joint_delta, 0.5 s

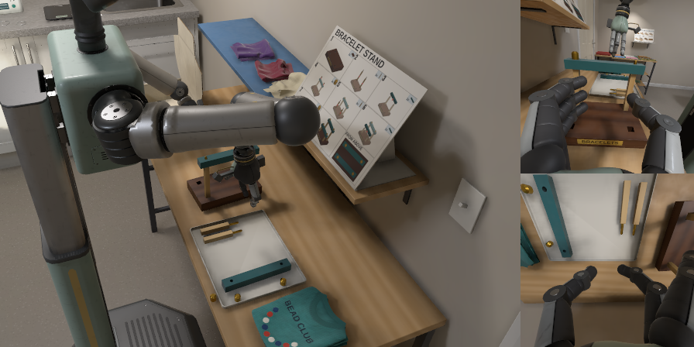R joints 103 32 -117 131 -66 -12 90, 400 -125 196, 12 3 -99, -9 100 2, 30, tips 0 -25 145, 23 102 130, 0 23 146, -23 101 131. L joints 20 66 -59 84 -30 70 111, 406 243 163, 7 -100 0, -100 -7 0, 59, tips 0 39 145, 23 -38 147, 0 -38 147, -23 -37 147. Torso joints 845. Base. Camera -17 -1105 1113, 33 72 -61, 92 -39 3

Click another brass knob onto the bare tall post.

R440609435514546426364501t500499500i500500500m500500500r500503497 L500500500500500500500501t500500500i500500500m500500500r500500500 B500500500
